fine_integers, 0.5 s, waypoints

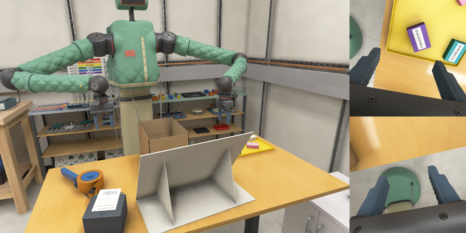R 622 -259 202, 0 0 -100, 0 -100 0, 60. L 653 396 157, 0 0 -100, 100 3 0, 79. Base. Camera 1733 -239 570, -91 29 -30, 31 95 -3
62154,-25898,20211,31382,-32,15,5965,65274,39621,15708,-21820,-22571,68,7936,0,0,0

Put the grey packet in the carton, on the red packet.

62144,-25832,20221,31377,-32,11,5965,64557,48359,11729,-21755,-22700,-4,8236,0,1,-2
